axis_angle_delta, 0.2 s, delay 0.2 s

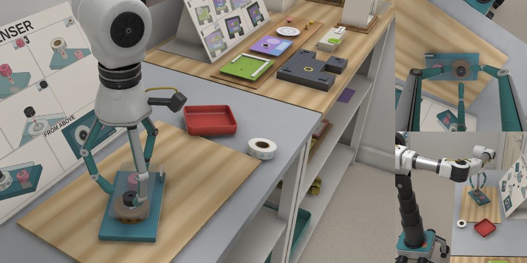R 502 116 75, 0 0 -100, -6 100 0, 50, tips 0 -31 200, 27 16 199, -27 16 199. Camera 73 537 592, 47 -68 -56, -81 -58 2

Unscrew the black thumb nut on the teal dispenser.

position: -0.1 0.0 -1.2; gripper: 3.3; thumb: 0.0 1.0 -0.3; index: -1.1 -0.7 -0.2; middle: 1.0 -0.6 -0.2
